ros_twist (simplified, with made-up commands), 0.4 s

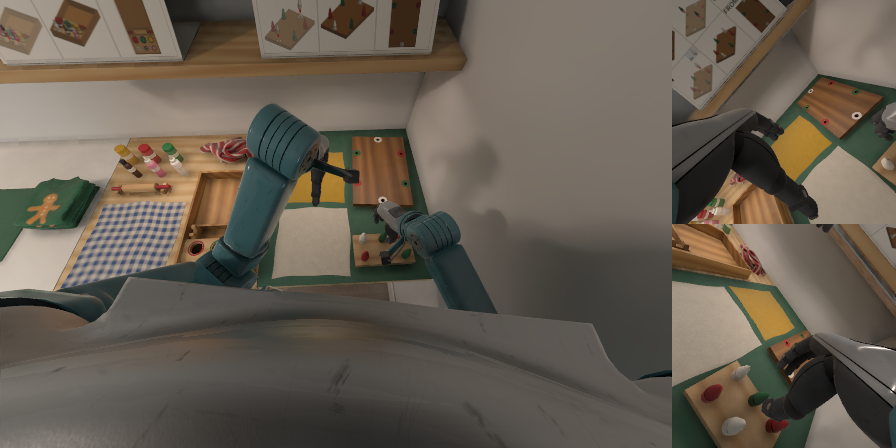R 375 -100 150, 5 -4 -100, 91 42 3, 49, tips 15 14 124, 24 78 126, 6 79 125. L 403 73 316, 0 0 -100, -100 0 0, 96, tips 15 12 123, 21 -106 124, 4 -106 125. Base. Camera 95 6 709, 45 4 -89, 10 -100 0

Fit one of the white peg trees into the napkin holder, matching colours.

right_twist: {linear: {x: 0.029, y: 0.096, z: -0.075}, angular: {x: -0.03, y: -0.04, z: 0.30}}
right_gripper: {position: 0.036}
right_thumb: {thumb_x: 0.000, thumb_y: 0.013, thumb_z: -0.002}
right_index: {index_x: 0.000, index_y: -0.008, index_z: -0.002}
right_middle: {middle_x: 0.000, middle_y: -0.011, middle_z: -0.002}
left_twist: {linear: {x: 0.000, y: 0.000, z: 0.000}, angular: {x: 0.00, y: 0.00, z: 0.00}}
left_gripper: {position: 0.096}
left_thumb: {thumb_x: 0.000, thumb_y: 0.000, thumb_z: 0.000}
left_index: {index_x: 0.000, index_y: 0.000, index_z: 0.000}
left_middle: {middle_x: 0.000, middle_y: 0.000, middle_z: 0.000}
cmd_vel: {linear: {x: 0.000, y: 0.000}, angular: {z: 0.000}}
